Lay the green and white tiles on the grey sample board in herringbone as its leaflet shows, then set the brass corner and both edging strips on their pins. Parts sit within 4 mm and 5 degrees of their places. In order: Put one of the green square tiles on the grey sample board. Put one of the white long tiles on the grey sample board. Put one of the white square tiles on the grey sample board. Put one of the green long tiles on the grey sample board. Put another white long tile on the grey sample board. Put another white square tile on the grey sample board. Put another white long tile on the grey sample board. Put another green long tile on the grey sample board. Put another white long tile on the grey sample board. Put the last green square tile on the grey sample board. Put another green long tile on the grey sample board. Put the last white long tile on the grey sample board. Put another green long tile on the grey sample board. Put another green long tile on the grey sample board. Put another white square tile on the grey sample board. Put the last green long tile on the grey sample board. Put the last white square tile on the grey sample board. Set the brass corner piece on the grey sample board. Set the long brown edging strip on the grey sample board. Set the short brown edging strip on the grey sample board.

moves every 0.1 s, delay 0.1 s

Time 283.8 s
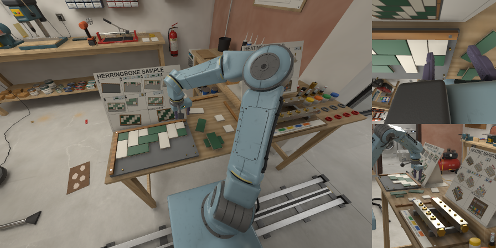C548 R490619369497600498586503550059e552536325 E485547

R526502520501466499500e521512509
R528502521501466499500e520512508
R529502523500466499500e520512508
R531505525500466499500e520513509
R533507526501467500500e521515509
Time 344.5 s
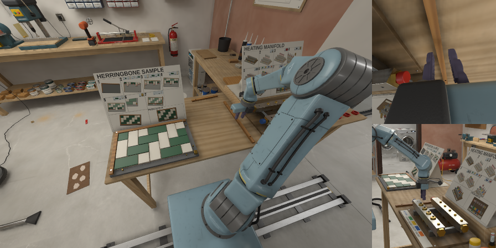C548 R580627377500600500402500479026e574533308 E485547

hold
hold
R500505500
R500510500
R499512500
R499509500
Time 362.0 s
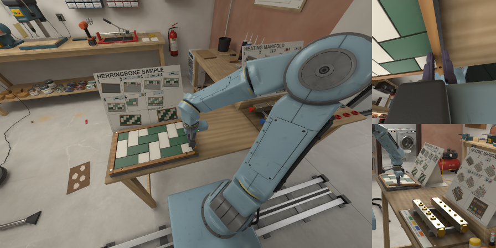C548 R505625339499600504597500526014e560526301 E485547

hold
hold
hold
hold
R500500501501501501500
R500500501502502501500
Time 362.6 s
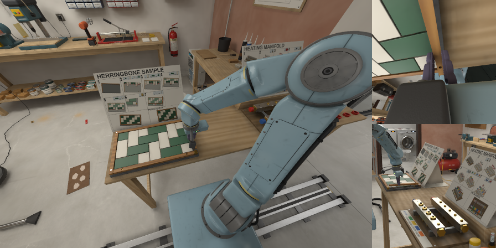C548 R505625339498600506597500526014e559525298 E485547

R500501501502502501500
R499502500
R500502499
R501502498
R501502499
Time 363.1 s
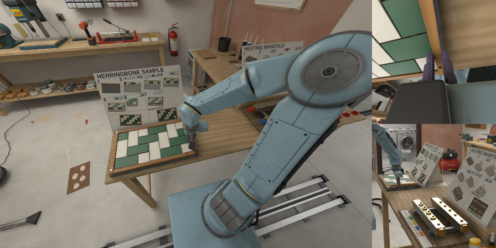C548 R505626339497600508597501524014e558525297 E485547

R500503500499500500500
R499504500
R500504501
R500504500
R500504500
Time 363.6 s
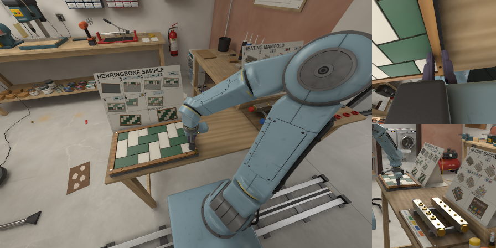C548 R505628339497600508597501524014e558525299 E485547

R500504500
hold
R500501500
hold
hold
R500500500500500500510
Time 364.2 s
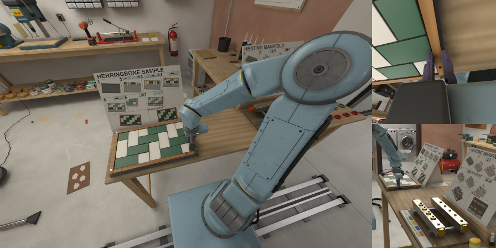C548 R505629339497600507597501524014e557525300 E485547

R500500500500500500509
hold
hold
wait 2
R501490500e506499495
R503479500e512499488
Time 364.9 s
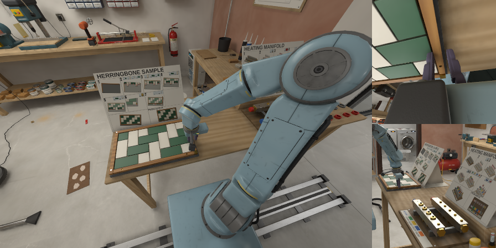C548 R505629339497600507597501524023e557525300 E485547

R509470502499500500500e526503489
R514465504e534507489
R524461506498500499540e537509485
R535459508497500498540
R542462511496500499540
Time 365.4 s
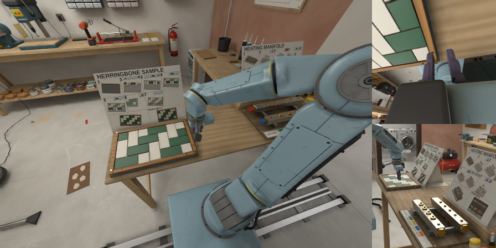C548 R511612341498600506597500524024e571527293 E485547

R544469511496500499540
R538478509496500499500
R527486506
R516493504
R507497502
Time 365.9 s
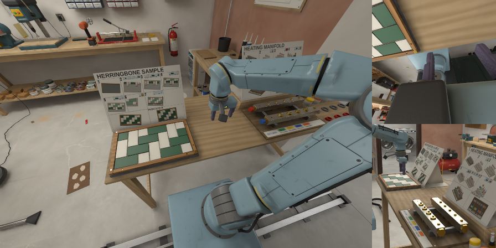C548 R532597345499600501597501524072e585532285 E485547

hold
hold
hold
hold
hold
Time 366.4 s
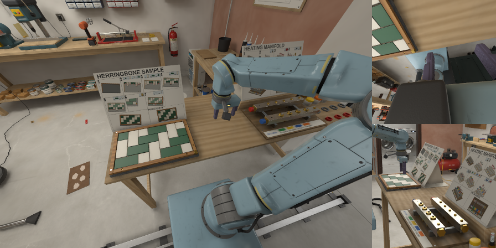C548 R533596346500600500597500524072e585532284 E485547

hold
hold
hold
hold
hold
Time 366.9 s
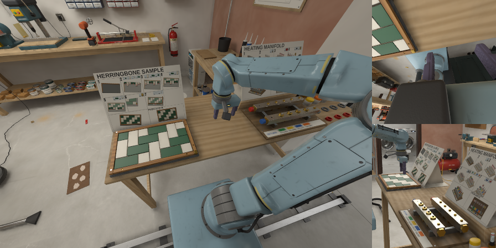C548 R533596346500600500597500524072e585532284 E485547

done
